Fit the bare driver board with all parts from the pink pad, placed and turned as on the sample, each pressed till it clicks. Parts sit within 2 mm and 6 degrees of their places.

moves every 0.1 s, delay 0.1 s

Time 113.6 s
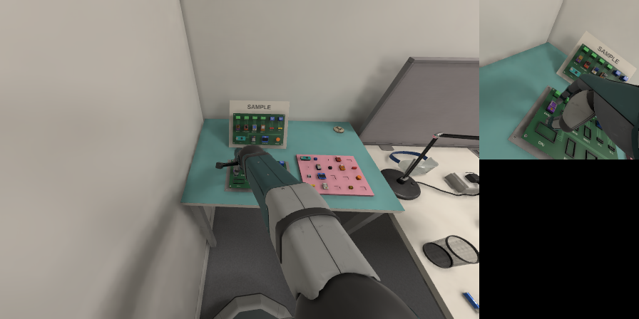C549 R497634350482598501506500600021t516522624i515571626m506543574e523550240 E583549

hold
hold
R500499499
B506500500
B517500500
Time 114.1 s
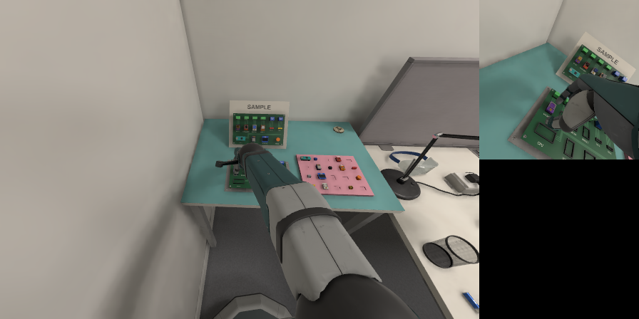C549 R497634350482598501506500600021t516522624i515571625m506543574e523550240 E583549

B531500500
B542500500
R500500500 B552500500
B559500500
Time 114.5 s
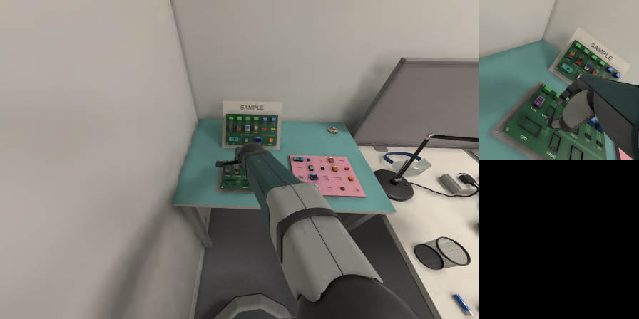C549 R497634350482598501506500600021t516522624i515571625m506543574e523550240 E583549

B564500499
B566500499
B566500500
B562500500
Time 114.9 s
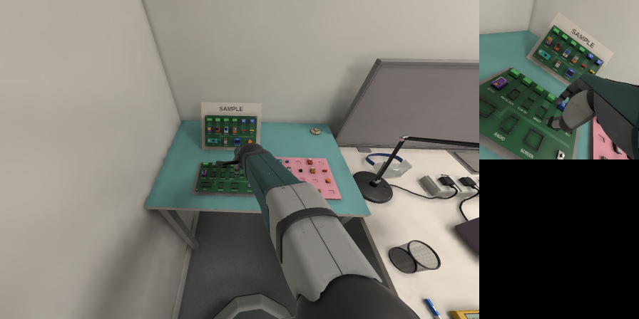C549 R497634350482598501506500600021t516522624i515571625m506543574e523550240 E583549

B556500500
B548500500
B538500500
B526500500
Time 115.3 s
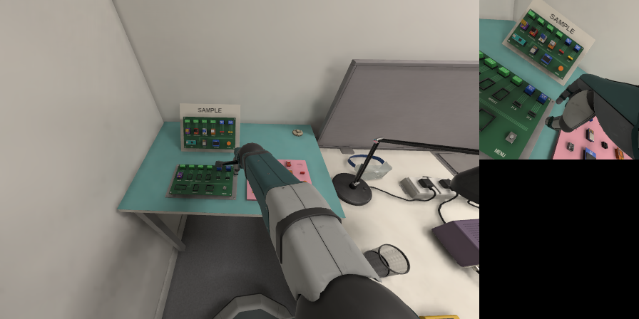C549 R496634350482598501506500600021t516522624i515571625m506543574e523550240 E583549

B513500500
hold
hold
hold
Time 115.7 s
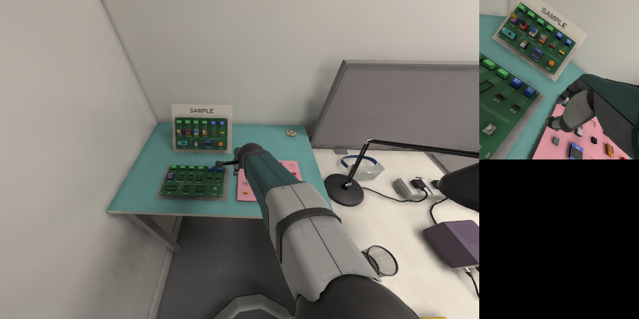C549 R496634350482598501506500600021t516522624i515571625m506543574e523550240 E583549

hold
R520500506500500498500i500501500
R539500512501501495500
R549500515501501494500
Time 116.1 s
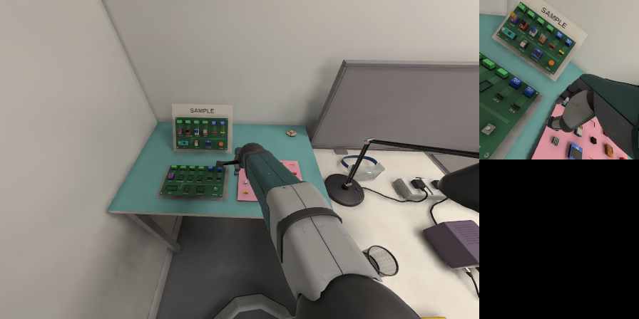C549 R499634351483599501506500600021t516522624i515572625m506543574e524550240 E583549

R549500515501500494500
R549499516500500494500
R550499516500501494500
R550500515500500494500
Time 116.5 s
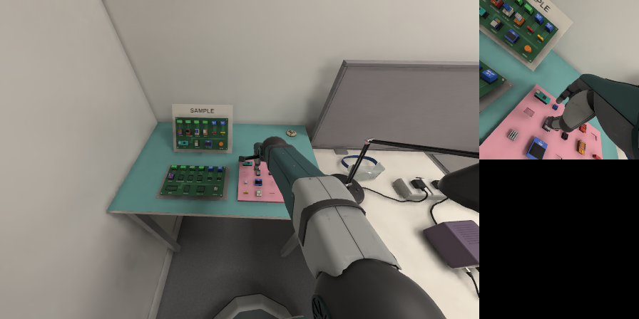C549 R520634357492600502506499600021t516522624i515572625m506543574e530553244 E583549

R550501515500500494500
R546507514500499494500
R539512512500499494500
R524513507
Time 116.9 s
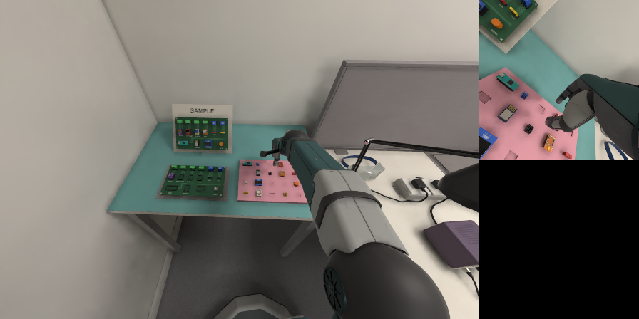C549 R540635363500600501506499600021t516522624i515572625m506543574e537558249 E583549

R510511502
R502507499
R501503499
R500501500
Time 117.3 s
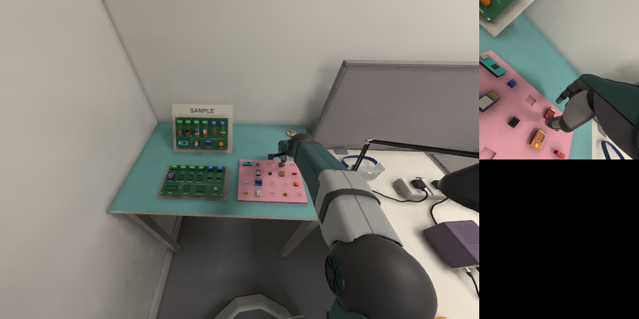C549 R546640365503600501506499600021t516522624i515572625m506543574e539561251 E583549

hold
hold
hold
R501507499500499499500
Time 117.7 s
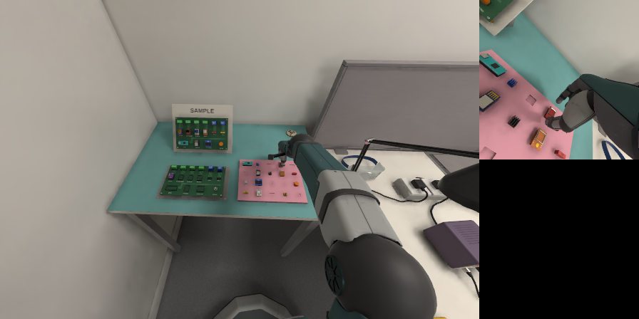C549 R546640365503600501506499600021t516522624i515572625m506543574e539561251 E583549

R502514499
R502513500
R501507500
R501502499
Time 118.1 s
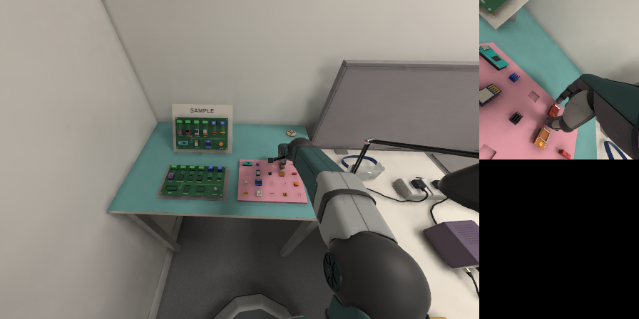C549 R547644365504600501505499600021t516522624i515572625m506543574e539562252 E583549

Rt500499500
Rt499499500
hold
Rt499504500i500495500
hold
R500501500501500500500t499504500i500495500
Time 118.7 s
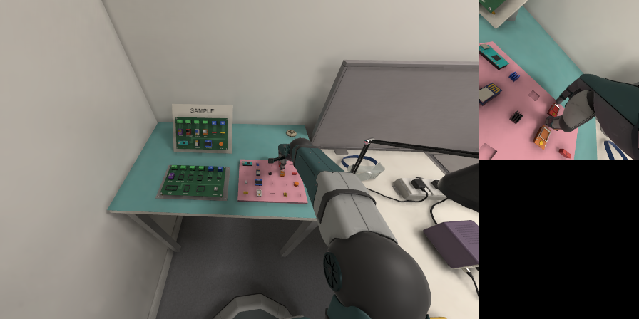C549 R547644365504600501505499600019t516523624i515570625m506543574e539562252 E583549

Rt500505500i500495500
Ri500495500
Rt500505500i500495500
Rt500503499i500498499
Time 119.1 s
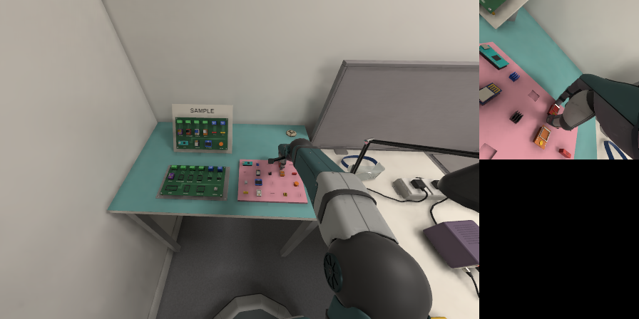C549 R547644365504600502505498600014t515526625i515566626m506543574e539562252 E583549

Rt501507498i501494498m500500498
Rm500500497
R500498500t501508499i501494499
R500494500m500500497
